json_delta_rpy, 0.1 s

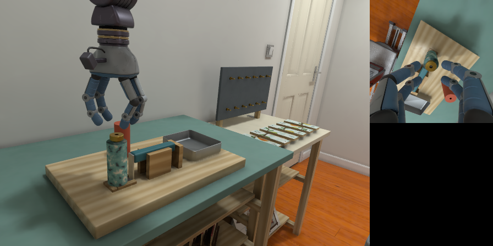R 564 -568 191, 0 0 -100, 52 -86 -1, 41, tips 18 -28 146, 18 28 146, -18 28 146, -18 -28 146. Base. Camera 809 -100 347, -66 -69 -29, -73 68 6

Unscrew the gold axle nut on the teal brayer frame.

{"arm": {"position": {"x": 0.0, "y": 0.0, "z": -6.2}, "grip": 0.25, "index": {"index_x": 0.0, "index_y": -1.0, "index_z": 0.0}, "middle": {"middle_x": 0.0, "middle_y": -1.0, "middle_z": 0.0}, "ring": {"ring_x": 0.0, "ring_y": 1.0, "ring_z": 0.0}}}
